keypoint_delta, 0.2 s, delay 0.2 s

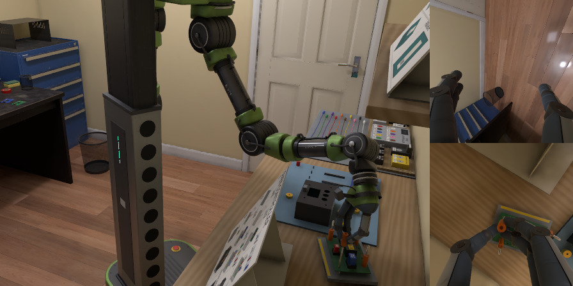R 369 638 849, -22 97 -12, -31 5 95, 2, tips 0 -11 145, 12 12 147, -12 5 145. L -416 853 2117, 18 74 65, -26 67 -69, 126, tips 0 75 145, 12 -74 147, -12 -74 147. Base. Camera 1620, 1 41 91, 100 -3 0

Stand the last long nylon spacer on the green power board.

R499510498499501507501500498t500503499i500493497m500501500 L500500500500500500500500500 B500500500
